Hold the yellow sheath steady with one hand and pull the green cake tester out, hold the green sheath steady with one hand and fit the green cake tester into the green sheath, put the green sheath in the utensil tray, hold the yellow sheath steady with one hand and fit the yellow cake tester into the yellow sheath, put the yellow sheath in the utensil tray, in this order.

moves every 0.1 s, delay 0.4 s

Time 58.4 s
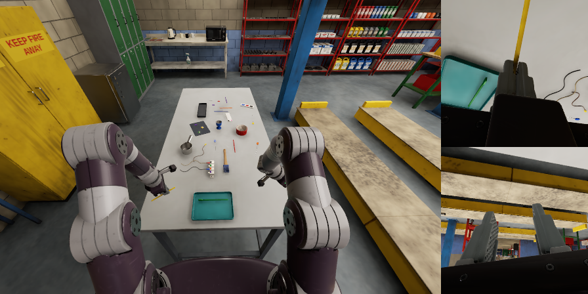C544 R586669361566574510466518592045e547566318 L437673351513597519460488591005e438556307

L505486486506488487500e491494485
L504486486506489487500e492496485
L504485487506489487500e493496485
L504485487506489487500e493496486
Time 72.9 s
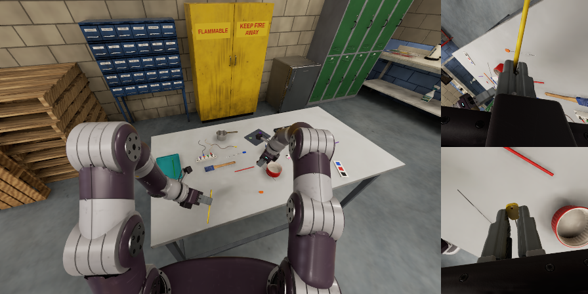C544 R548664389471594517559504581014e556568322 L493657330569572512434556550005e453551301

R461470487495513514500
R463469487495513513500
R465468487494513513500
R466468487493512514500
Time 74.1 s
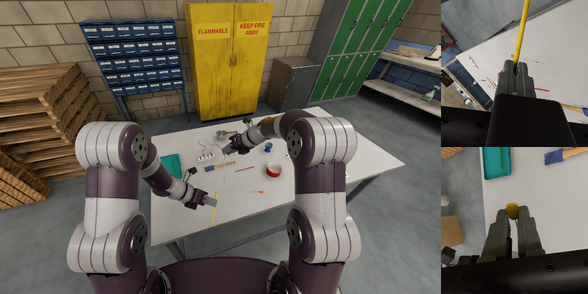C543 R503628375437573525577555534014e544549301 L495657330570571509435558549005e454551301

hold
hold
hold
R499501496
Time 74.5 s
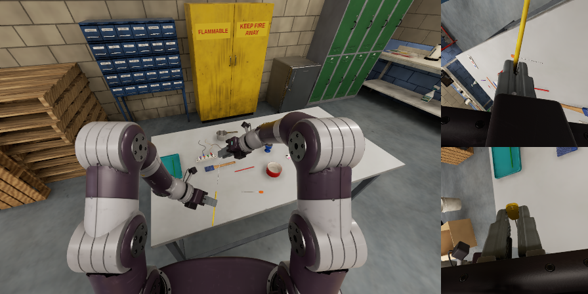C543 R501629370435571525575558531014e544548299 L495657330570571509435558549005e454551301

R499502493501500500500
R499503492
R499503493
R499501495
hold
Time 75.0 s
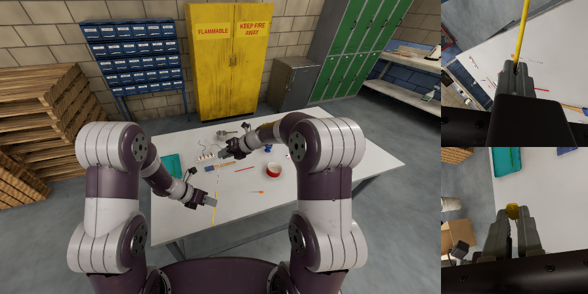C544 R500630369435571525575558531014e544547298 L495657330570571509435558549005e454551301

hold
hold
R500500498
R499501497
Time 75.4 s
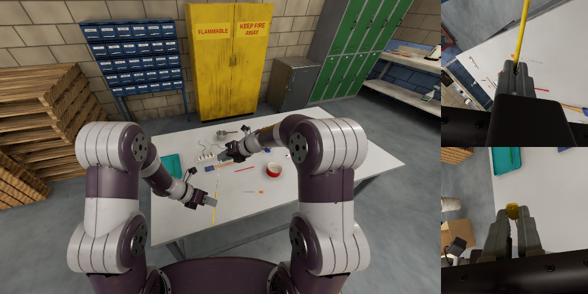C543 R500631367435571525575558531014e544547297 L495657330570571509435558549005e454551301

R499501496
R500501496
R500501496
R500501497 L500499499
hold
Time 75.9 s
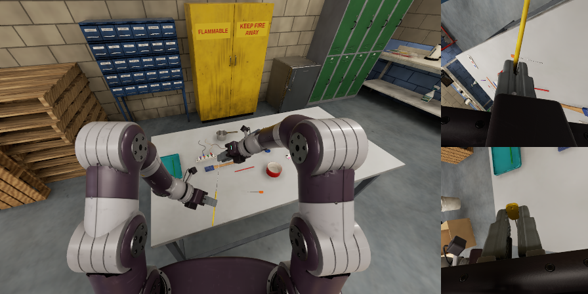C543 R500631367435571525575558531014e544547297 L495657330570571509435558549005e454551301

hold
hold
R499503494
R499506488
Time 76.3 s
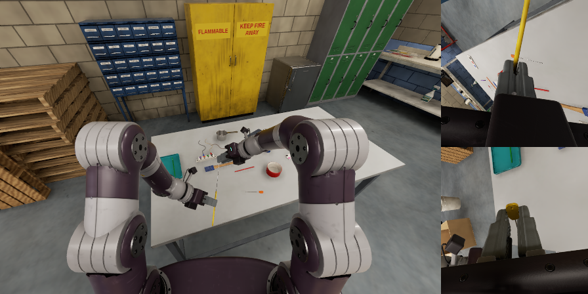C543 R500632366435571525575558531014e543547297 L495657330570571509435558549005e454551301

R498509483
R498512480
R498514479
R498514479e498497499
R497513479
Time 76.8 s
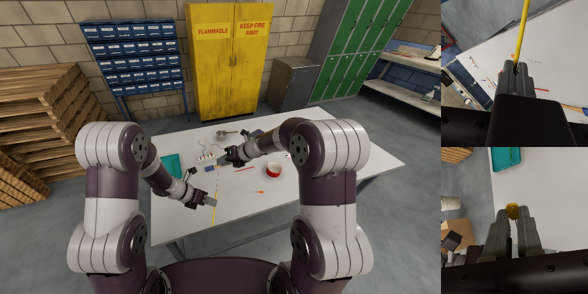C543 R499634362435571526575558531014e543546296 L495657330570571509435558549005e454551301

R497513479
R498514479
R498513479
R498513478
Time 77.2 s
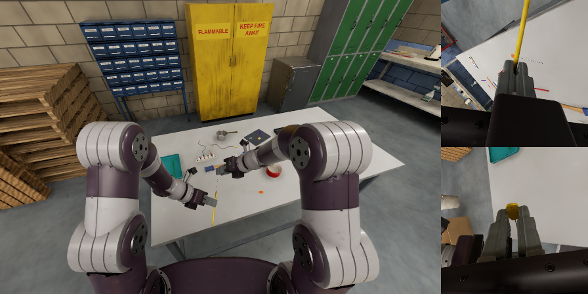C543 R498641354434571526575558531014e543547295 L495658330570571509435558549005e454552302

R497513480
R498510485
R499505490
R500503493499499499500
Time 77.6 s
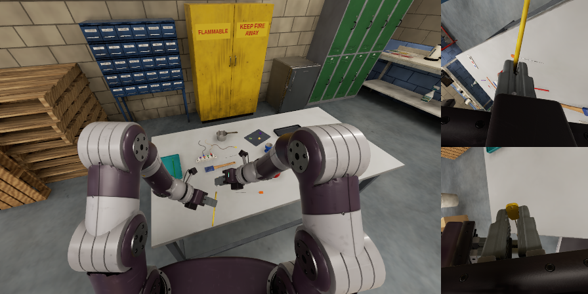C543 R497647345434571526575558531014e542547293 L495658330570571509435558549005e454552302

R499503493
R499504493
R500503494
R500502495
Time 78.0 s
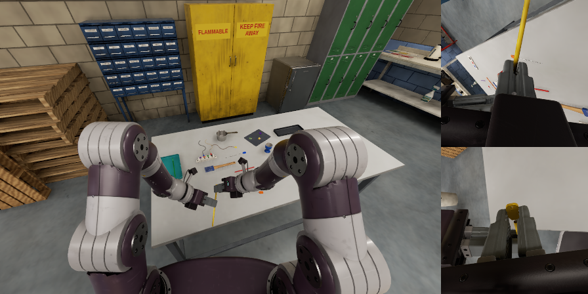C543 R497650341435571526575558531014e541548293 L495658330570571509435558549005e454552302

hold
hold
R500502496500500500517
hold
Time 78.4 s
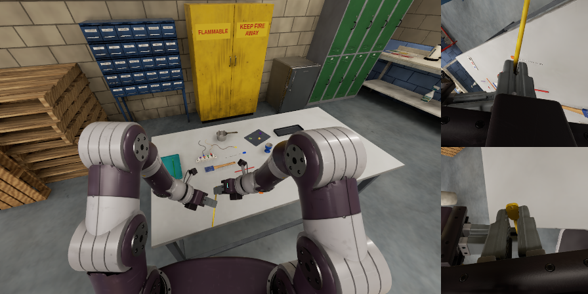C543 R496651340435571526575558531014e541548293 L495659329570571508435558549005e454552302

hold
hold
R504494500
R510486500
R516482503501501500514
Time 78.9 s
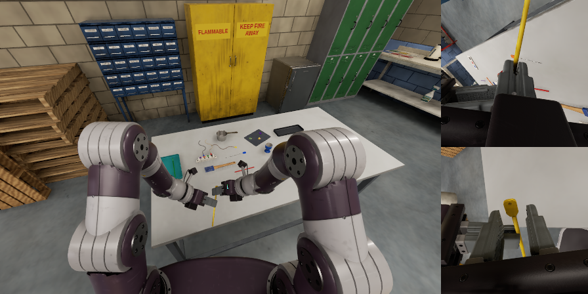C543 R496652339435571526575558531031e541549293 L495658330570571509435558549005e454552302

R521485507504503499500
R524494514508505499500 L496501503503503501500
R526504519511508498500 L487504511507509502500
R533507521513510497500 L481506517510514504500
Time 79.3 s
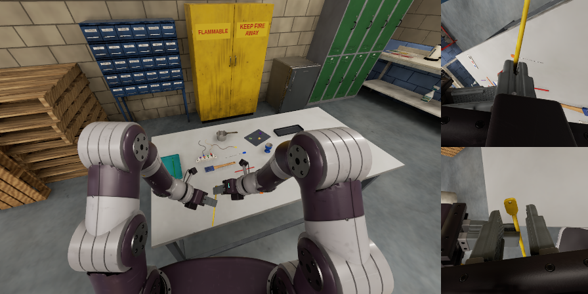C543 R499648339435571526575558531031e543546289 L495658330570571509435558549005e454552302

R542500520514511495500 L479506518511515505500
R550494516514511494500 L479506518512515505500
R553492512513512493500 L479506517512515505500
R554492509512512492500 L480506517511515505500
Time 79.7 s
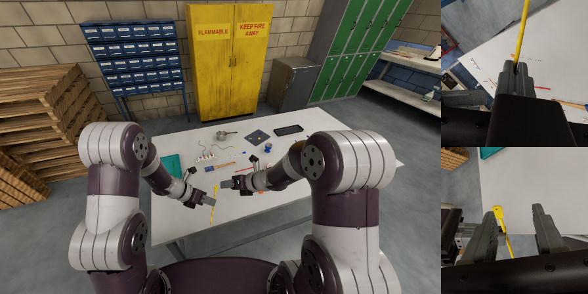C543 R508647345438569537578554531045e546547289 L493659332569571508437555555005e452553304

R554492506511512490500e510499487 L480506518511514505500
R554492503510512489500e510498489 L479507518511514505500
R555492501510512489500e510498492 L478507518511515505500
R543494499507510491500e509498495 L478506518511515506500
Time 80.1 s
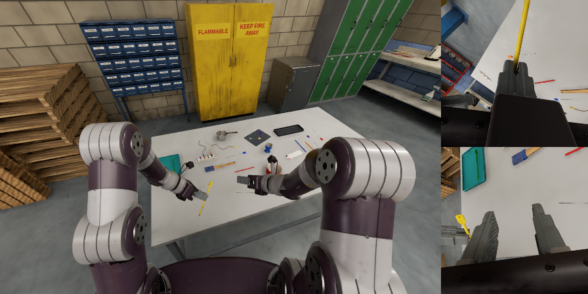C543 R527646352450563559586542528045e551548285 L484662340566575505449540576005e448556308

R522497498e504499498 L479506518511515506500
R506498499501502498500e501500500 L479507518511515506500
Re500501500 L478507519511514507500
L478506519511514507500
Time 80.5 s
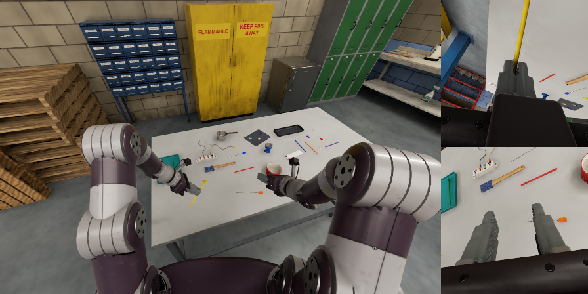C543 R553643354472558577596524517045e557547280 L474666349561579503468522592005e443561313

L479506519510515507500
L479506518510515507500
L478507518510515507500
L478507519510515508500
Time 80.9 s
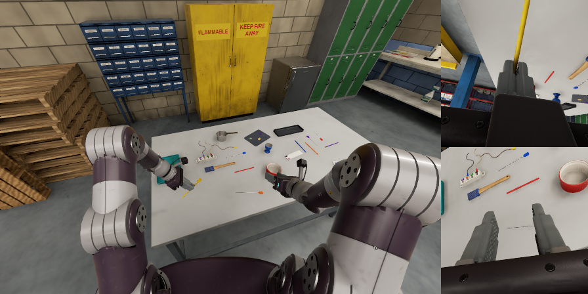C543 R556642354475557578597521515045e557547280 L465669357555584503488504599005e440565316

L478506520509515508500
L478506519509514508500
L477507519509515509500
L478506519509515509500
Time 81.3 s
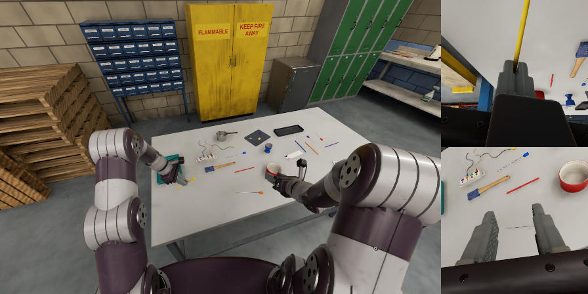C543 R556642354476557578597521515045e557547280 L455672365547588504511490599005e438569319

L478506519509515509500
L478506520508514510500
L477506520508515510500
L477506520507515510500
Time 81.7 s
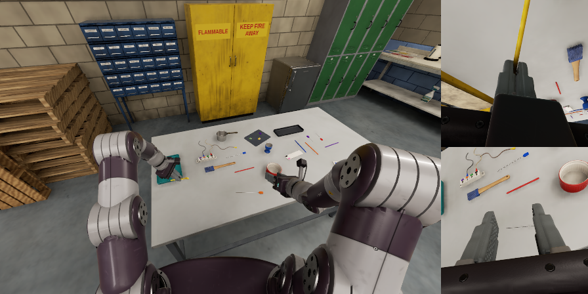C543 R556642354476557578597521515045e557547280 L446676374537593506535480592005e436574322

L477506519507515510500
L477506520507515511500
L477506520506515511500
L477506520505514511500
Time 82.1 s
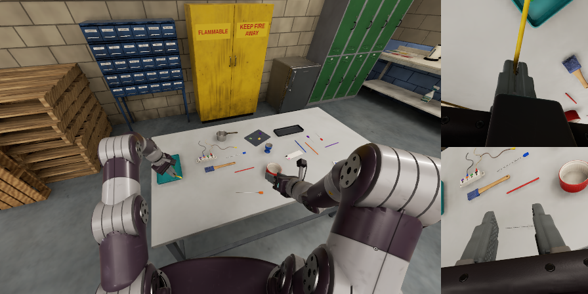C544 R556642354476557578597521515045e557547280 L436679383527596509557477579005e434580325

L477506520505514512500
L476506520505515512500
L476506521505515512500
L476506521505514512500
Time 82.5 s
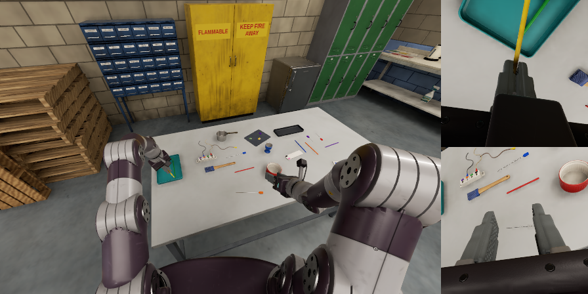C543 R556642354476557578597521515045e557547280 L428681390516598512574480564005e433585328

L477506520505514513500
L482504516504511510500
L492501508502506505500
hold
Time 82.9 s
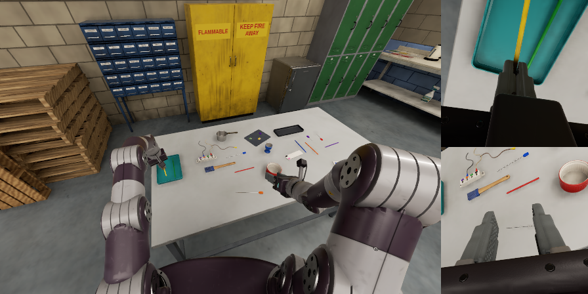C544 R556642354476557578597521515045e557547280 L416685401502598517590491543005e431597331

hold
hold
hold
L503512500501499500500
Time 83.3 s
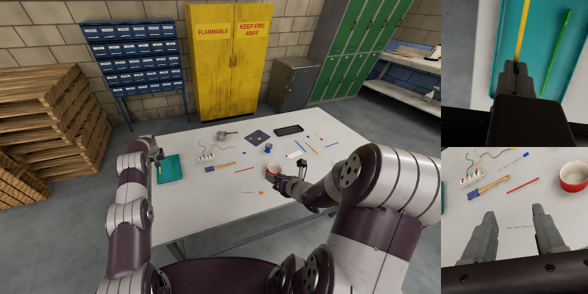C544 R556642354476557578597521515045e557547280 L410687406494597522595499530005e431602332

L507525500501498500500
L508530500500498500500
L506526501500498500500
L503520500
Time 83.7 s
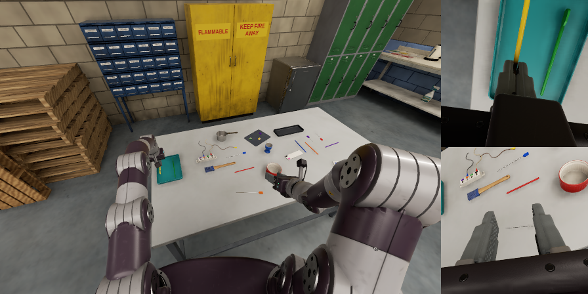C544 R556642354476557578597521515045e557547280 L410687406493597522595500530005e431602332

L501514499
L500508499
L500506499
hold
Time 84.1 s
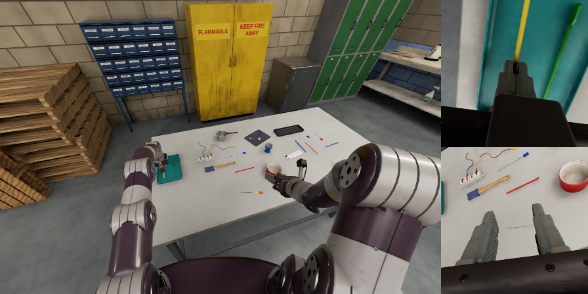C544 R556642354476557578597521515045e557547280 L413700406493597521594500533005e432613334

hold
hold
hold
L501499499500500500519
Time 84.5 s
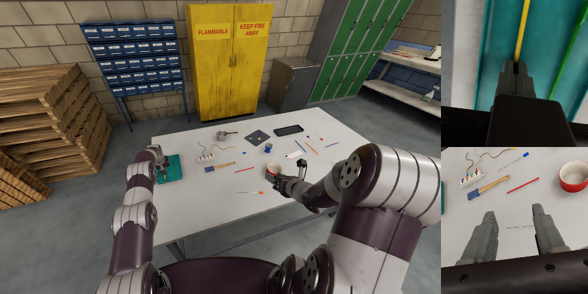C544 R556642354476557578597521515045e557547280 L413703407493597522594499533005e432616334

hold
hold
hold
L500491498
L500478498
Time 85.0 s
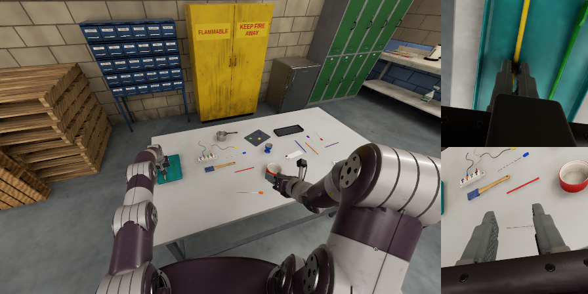C544 R556642354476557578597521515045e557547280 L413703407493597522594499533024e433616334

L500467498
L502465496
L504462492
L507456487
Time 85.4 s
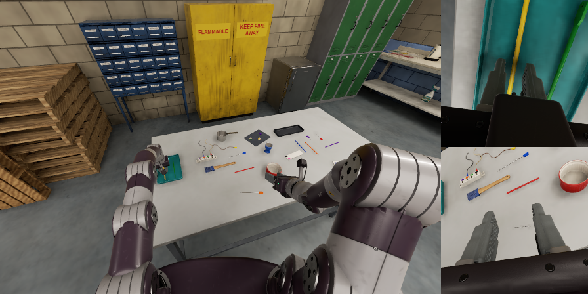C544 R556642354476557578597521515045e557547280 L413701407493597522594499533024e433615334

L509451482
L511449478
L509461481
L504480489
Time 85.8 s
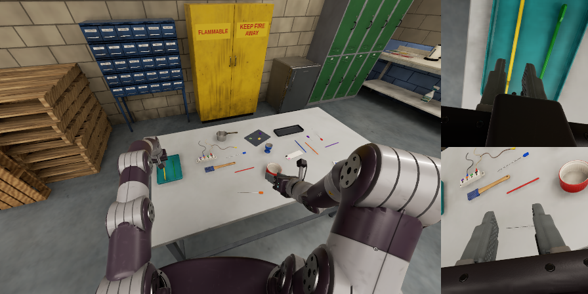C544 R556642354476557578597521515045e557547280 L414683404493597522594499533024e434595331

L501495496499500500500
hold
L500500500
hold
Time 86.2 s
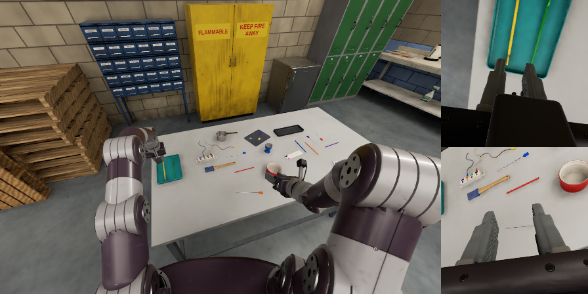C543 R555642354476557578597521515045e557547280 L417668398493597522594500533024e436579326

hold
hold
hold
L500499499
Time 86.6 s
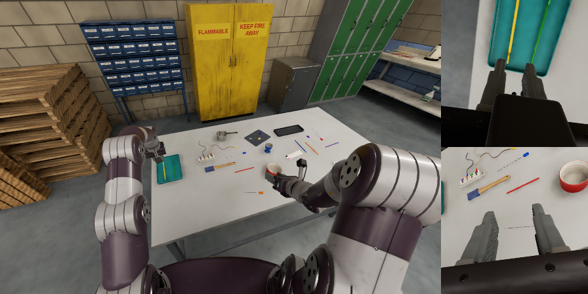C544 R556642354476557578597521515045e557547280 L417668398493597522594500533024e436579325

hold
hold
hold
hold
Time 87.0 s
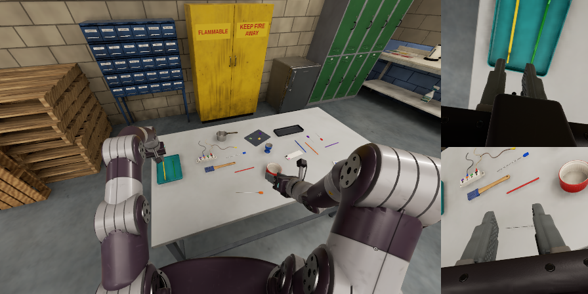C544 R556642354476557578597521515045e557547280 L417668398493597522594500533024e436579325

hold
hold
hold
hold
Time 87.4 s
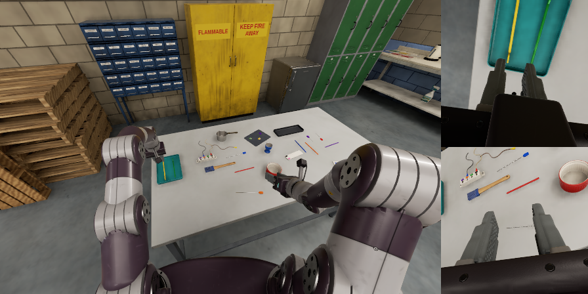C543 R556642354476557578597521515045e557547280 L417668398493597522594500533024e436579325

hold
hold
hold
hold
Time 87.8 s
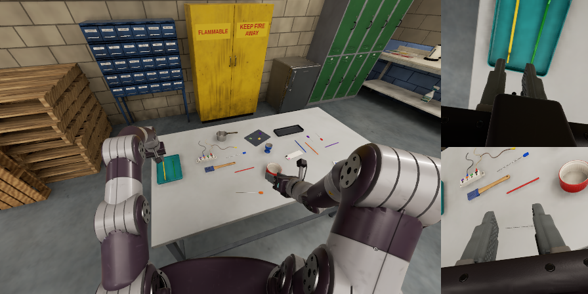C544 R556642354476557578597521515045e557547280 L417668398493597522594500533024e436579325

done
